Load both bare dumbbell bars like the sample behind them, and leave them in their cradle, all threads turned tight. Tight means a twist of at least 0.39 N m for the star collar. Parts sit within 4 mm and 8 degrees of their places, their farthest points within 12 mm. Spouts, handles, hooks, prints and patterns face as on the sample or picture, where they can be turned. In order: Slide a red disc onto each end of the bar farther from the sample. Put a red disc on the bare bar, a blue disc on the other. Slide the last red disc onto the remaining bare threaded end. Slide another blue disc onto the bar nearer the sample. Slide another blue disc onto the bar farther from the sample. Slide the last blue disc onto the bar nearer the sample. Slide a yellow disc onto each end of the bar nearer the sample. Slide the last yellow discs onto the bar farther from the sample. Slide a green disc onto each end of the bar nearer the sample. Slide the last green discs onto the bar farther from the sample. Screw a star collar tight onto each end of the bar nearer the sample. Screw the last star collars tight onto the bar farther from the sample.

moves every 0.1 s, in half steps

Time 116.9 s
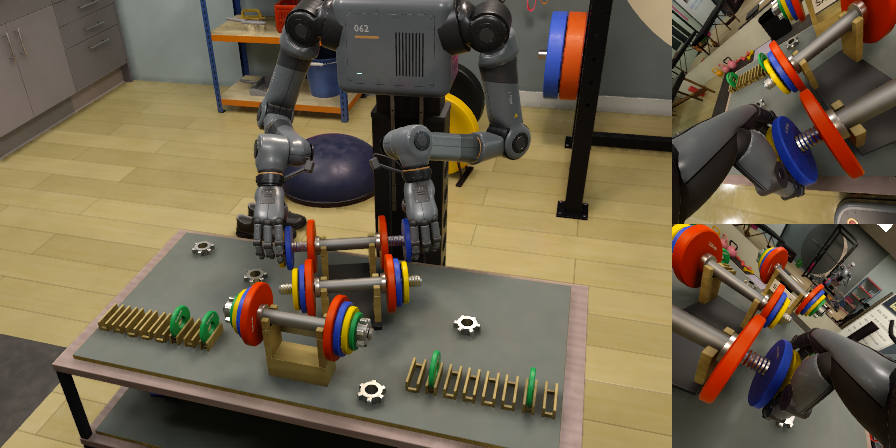C532 R454717579500600493489493401072t517503624i529600624m506582624r484586621e448685694 L531717580500598521486479597072t516498624i529399624m506419624r484413621e597690646

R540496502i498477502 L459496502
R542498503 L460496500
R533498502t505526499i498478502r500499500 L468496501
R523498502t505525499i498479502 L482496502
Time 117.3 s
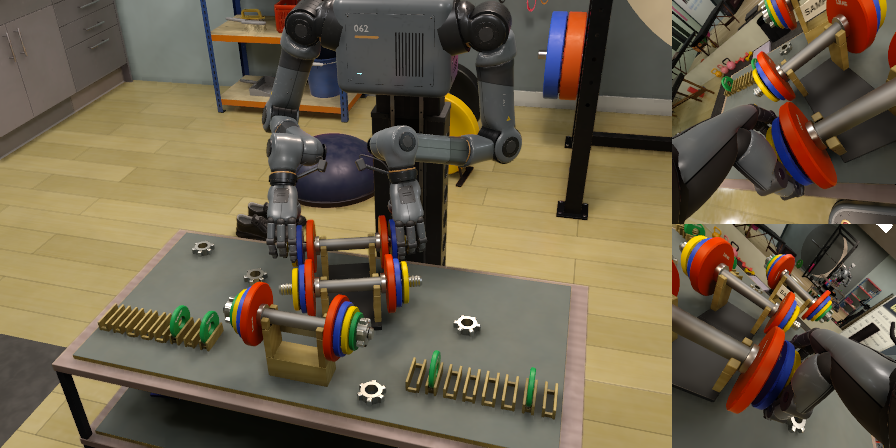C532 R462718579500600493489493401071t516503624i529600624m506581624r484587621e451686694 L524717580500598521486479597072t515498624i529399624m506419624r484413621e591691644

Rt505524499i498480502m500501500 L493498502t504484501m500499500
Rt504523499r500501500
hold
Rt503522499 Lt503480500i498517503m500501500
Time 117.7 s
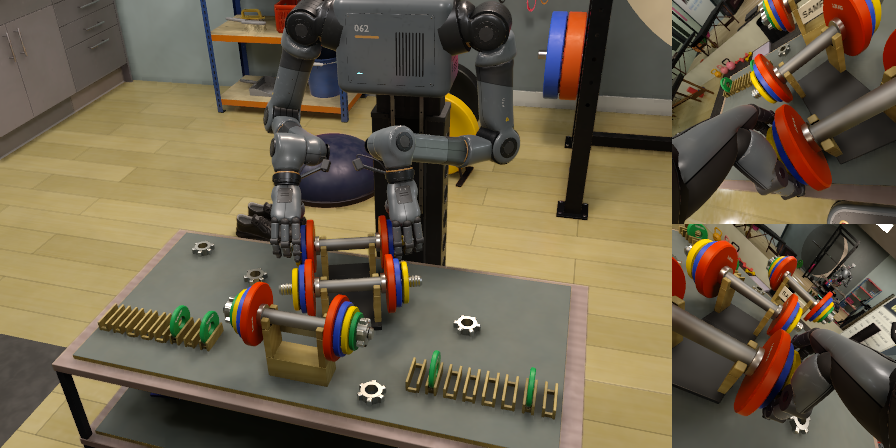C532 R463718579500600493490493401072t517503624i529600624m506582624r484587621e452687694 L523717580500598521486479597072t516498624i529400624m506419624r484413621e590691643

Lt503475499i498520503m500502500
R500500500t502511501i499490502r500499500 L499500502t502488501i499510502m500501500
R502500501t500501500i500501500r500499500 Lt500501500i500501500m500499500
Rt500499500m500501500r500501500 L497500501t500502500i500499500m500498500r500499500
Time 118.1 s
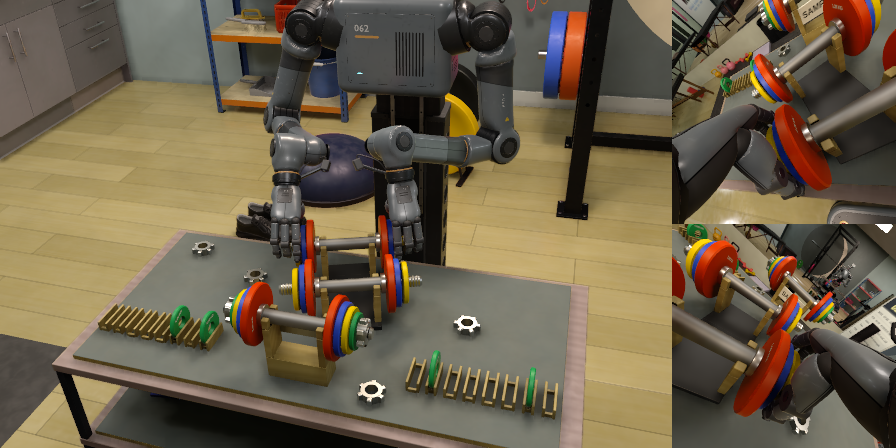C532 R463718579500600493490493401074t517501624i529601624m506582624r484587621e452687694 L523717580500598521486479597073t516498624i529398624m506420624r484413621e590691643

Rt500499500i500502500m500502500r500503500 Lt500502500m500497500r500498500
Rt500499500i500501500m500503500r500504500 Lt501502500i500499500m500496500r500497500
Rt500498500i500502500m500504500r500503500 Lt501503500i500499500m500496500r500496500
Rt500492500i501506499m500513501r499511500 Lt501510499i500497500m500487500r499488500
